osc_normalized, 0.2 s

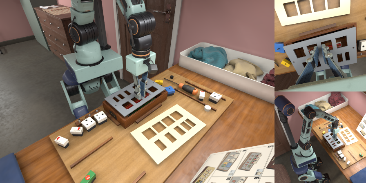R 394 74 873, -4 1 -100, 13 -99 -2, 13. Base. Camera 802 -225 1278, -65 45 -61, 58 82 -1

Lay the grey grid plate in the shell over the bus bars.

[0.000, 0.000, -0.033, 0.000, 0.000, 0.000, 1.00, 0.000, 0.000, 0.000]
